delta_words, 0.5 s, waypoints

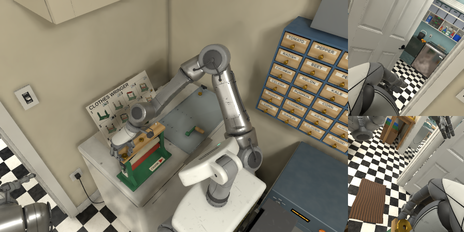R -205 878 586, 1 100 0, -89 1 -45, 18, tips 16 34 134, 26 68 135, 6 68 135, -11 46 60. L -546 749 415, 1 44 90, 100 -7 3, 104, tips 9 10 133, 25 -112 135, 6 -113 135, -11 -113 131. Base. Camera 1124, 1 73 68, 100 -1 0

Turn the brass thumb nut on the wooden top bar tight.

R near 2 ccw 18 open 3t500498500i500501500m499501500r500499501 L right 1 tipaway 0m500500500 B500500500
